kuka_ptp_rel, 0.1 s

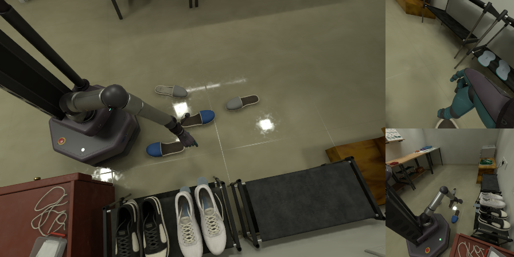R joints -9 62 8 88 73 -23 -37, 657 123 161, 10 18 -98, 88 -47 0, 54, tips 15 0 124, 15 94 125, 6 44 74, -10 40 66, -21 39 60. Torso joints 79. Base. Camera 828 -198 1308, -16 33 -93, 93 36 -3

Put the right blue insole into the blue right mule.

PTP_REL {A1 0.46, A2 -0.72, A3 -1.01, A4 -0.35, A5 4.26, A6 1.16, A7 -8.91}
GRIP(54.5)
